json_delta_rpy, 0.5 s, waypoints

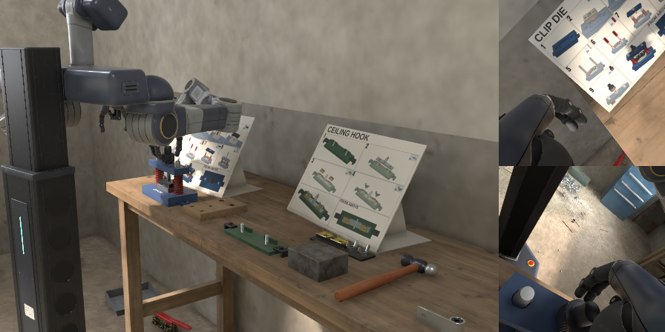R 411 111 153, 0 2 -100, -94 35 1, 48, tips 15 15 124, 23 78 125, 6 78 126, -10 40 66, -21 40 59. L 448 449 203, 0 0 -100, -91 42 0, 70, tips 15 -4 125, 24 -89 126, 7 -89 126, -10 -40 66, -22 -39 59. Base. Camera -814 -1275 526, 75 63 -22, 64 -77 0

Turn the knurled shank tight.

{"right": {"position": {"x": 0.1, "y": -0.5, "z": -1.2}, "rotation": {"roll": -0.2, "pitch": -0.2, "yaw": -0.2}, "grip": 0.38, "thumb": {"thumb_x": 0.0, "thumb_y": 6.1, "thumb_z": 0.0}, "index": {"index_x": 0.0, "index_y": -6.3, "index_z": 0.0}, "middle": {"middle_x": 0.0, "middle_y": -7.5, "middle_z": 0.0}, "ring": {"ring_x": 0.0, "ring_y": -0.1, "ring_z": -0.1}, "little": {"little_x": 0.3, "little_y": 0.0, "little_z": 0.0}}, "left": {"position": {"x": 0.3, "y": -0.2, "z": -0.1}, "grip": 0.74, "thumb": {"thumb_x": 0.1, "thumb_y": -0.1, "thumb_z": 0.0}, "index": {"index_x": 0.0, "index_y": -0.6, "index_z": -0.1}, "middle": {"middle_x": 0.0, "middle_y": 0.2, "middle_z": 0.0}, "ring": {"ring_x": 0.0, "ring_y": 0.1, "ring_z": 0.0}, "little": {"little_x": 1.0, "little_y": -0.1, "little_z": -0.7}}}
